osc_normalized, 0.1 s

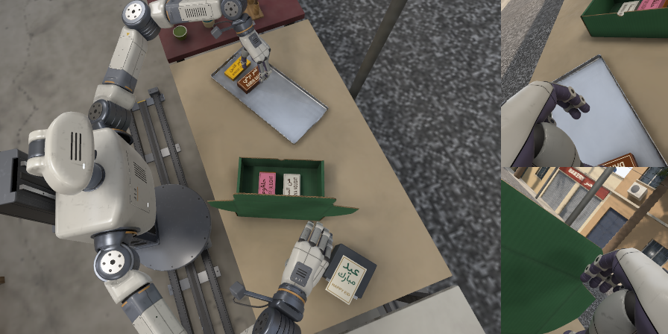R 562 -273 284, 36 43 -83, 52 65 56, 64, tips 15 7 124, 21 86 126, 4 87 125, -12 87 122, -27 89 109. L 555 334 127, -11 -9 -99, -61 79 -1, 69, tips 15 -5 125, 24 -89 126, 7 -88 126, -10 -40 66, -21 -39 60. Base. Camera 452 -320 1029, 2 32 -95, 98 -20 -4

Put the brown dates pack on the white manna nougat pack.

[0.000, 0.000, 0.000, 0.000, 0.000, 0.000, -0.34, 0.000, 0.000, 0.000, 0.000, 0.000, 0.000, 0.000, 0.000, 0.000, 0.000, 0.000, 0.000, 0.000, 0.000, 0.000, 0.007, 0.083, -0.065, -0.004, 0.004, -0.031, -0.43, 0.000, 0.000, 0.000, 0.000, 0.000, 0.000, 0.000, 0.000, 0.000, 0.000, 0.000, 0.000, 0.000, 0.000, 0.000, 0.000, 0.000, 0.000]
